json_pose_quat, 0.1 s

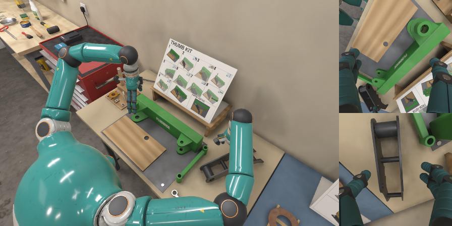R 546 -346 147, 0 -1 -100, 50 87 -1, 95, tips 0 -56 146, 12 55 147, -12 55 147. L 424 103 262, 0 0 -100, 83 56 0, 126, tips 0 75 145, 12 -74 147, -12 -74 147. Base. Camera 61 -446 900, 48 45 -75, 68 -73 0
{"right": {"position": [0.546, -0.346, 0.147], "rotation": [0.003, 0.256, 0.967, -0.005], "gripper": 0.095, "thumb": [0.000, -0.056, 0.146], "index": [0.012, 0.055, 0.147], "middle": [-0.012, 0.055, 0.147]}, "left": {"position": [0.424, 0.103, 0.262], "rotation": [0.001, 0.467, 0.884, 0.001], "gripper": 0.126, "thumb": [0.000, 0.075, 0.145], "index": [0.012, -0.074, 0.147], "middle": [-0.012, -0.074, 0.147]}, "base": [0.000, 0.000, 0.000]}

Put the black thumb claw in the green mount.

{"right": {"position": [0.548, -0.351, 0.145], "rotation": [0.003, 0.255, 0.967, -0.005], "gripper": 0.097, "thumb": [0.000, -0.058, 0.146], "index": [0.012, 0.057, 0.147], "middle": [-0.012, 0.057, 0.147]}, "left": {"position": [0.424, 0.103, 0.263]}}
